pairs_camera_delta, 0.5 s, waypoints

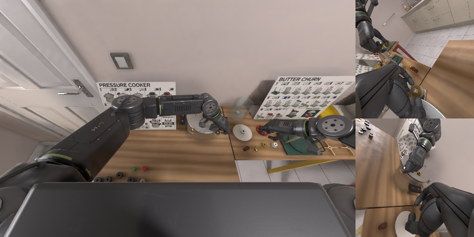R 392 77 531, 0 53 85, -76 -55 34, 8, tips 15 25 91, 14 54 92, 5 36 62, -8 33 55, -18 33 50. L 204 70 605, 0 53 85, -94 -29 18, 17, tips 13 -18 90, 14 -61 91, 5 -36 62, -8 -34 55, -18 -33 49. Base. Head 0 58. Camera 695, 0 -53 -85

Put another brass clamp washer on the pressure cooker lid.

R: position x=+0 y=+0 z=+0 grip=+1 thumb thumb_x=+0 thumb_y=+0 thumb_z=+0 index index_x=+0 index_y=+0 index_z=+0 middle middle_x=+0 middle_y=+0 middle_z=+0 ring ring_x=+0 ring_y=+0 ring_z=-1 little little_x=-1 little_y=+0 little_z=-1 | L: position x=-17 y=-3 z=-23 grip=+3 thumb thumb_x=+0 thumb_y=+2 thumb_z=+0 index index_x=-1 index_y=-1 index_z=+0 middle middle_x=+0 middle_y=+0 middle_z=+0 ring ring_x=+0 ring_y=+0 ring_z=+0 little little_x=+1 little_y=+0 little_z=+0 | base forward=+0 left=+0 turn_left=+0.0
